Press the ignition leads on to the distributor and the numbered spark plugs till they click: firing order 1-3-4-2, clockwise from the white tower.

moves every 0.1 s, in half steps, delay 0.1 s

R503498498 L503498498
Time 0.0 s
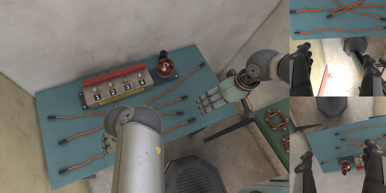C566 R577642311501600500403501475126t500425645i523574647m500574647r477574647e651556309 L492652277501600500597499525126t500576645i523426647m500426647r477426647e500553205

Li500498499r500498499
Li500490495r500490495
Li500486493r500486493
Li500480489r500480489
Li500485491r500485491
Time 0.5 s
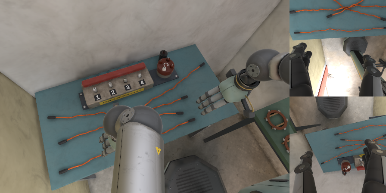C566 R577642311501600500403501475126t500425645i523574647m500574647r477574647e651556309 L492652277501600500597499525126t500576645i523416642m500426647r477416642e500553205

Li500487491r500487491
Li500491492r500491492
hold
hold
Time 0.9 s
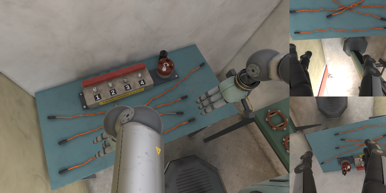C566 R577642311501600500403501475126t500425645i523574647m500574647r477574647e651556309 L492652277501600500597499525126t500576645i523400631m500426647r477400631e500553205

Ri500503499r500503499
Ri500511495r500511495 Li500499500r500499500
Ri500517491r500517491 Li500500501r500500501
Ri500521487r500521487 Li500500501r500500501
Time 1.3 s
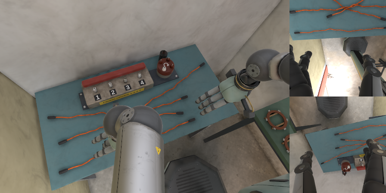C566 R577642311501600500403501475126t500425645i523580644m500574647r477580644e651556309 L492652277501600500597499525126t500576645i523397628m500426647r477397628e500553205

Ri500517489r500517489
Ri500512492r500512492
Ri500508494r500508494 Li500499499r500499499
hold
